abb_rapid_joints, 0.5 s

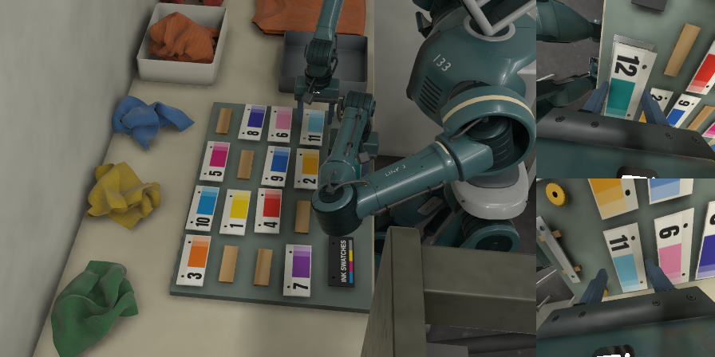R joints 96 48 -125 122 -103 62 -9, 349 -196 66, -1 0 -100, 100 -8 -1, 66. L joints 72 24 -93 127 70 -92 10, 273 41 105, 0 1 -100, 100 -6 0, 57. Torso joints 429. Base. Camera 439 1241 1334, 1 -69 -72, -100 -4 2
T_ROB_R: MoveAbsJ [96.3,48.0,-124.8,122.3,-102.8,62.4,-9.2], vmax, fine, tool0;
T_ROB_R: g_MoveTo 66.0;
T_ROB_L: MoveAbsJ [71.5,23.7,-93.4,127.3,70.1,-92.4,10.3], vmax, fine, tool0;
T_ROB_L: g_MoveTo 57.0;
Set_torso [429.1];
Set_base [0.0,0.0,0.0];

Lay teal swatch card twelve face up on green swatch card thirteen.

T_ROB_R: MoveAbsJ [96.3,47.9,-124.8,122.3,-102.8,62.4,-9.2], vmax, fine, tool0;
T_ROB_L: MoveAbsJ [71.0,24.0,-94.2,127.4,68.4,-91.7,10.3], vmax, fine, tool0;
T_ROB_L: g_MoveTo 52.0;
Set_base [-0.2,0.0,0.0];
